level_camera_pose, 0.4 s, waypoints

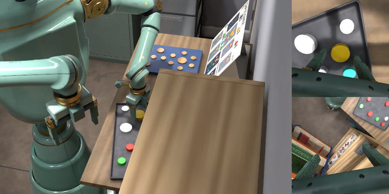R -215 870 771, 0 100 0, 80 0 61, 110. L -68 1311 1260, -1 100 -1, 53 1 85, 71. Base. Camera 1348, -2 70 72, 100 3 0
R446717443500600500580500561110 L483828565499600499553501585071 B500500500

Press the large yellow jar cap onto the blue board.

L483832565499600499553501585071
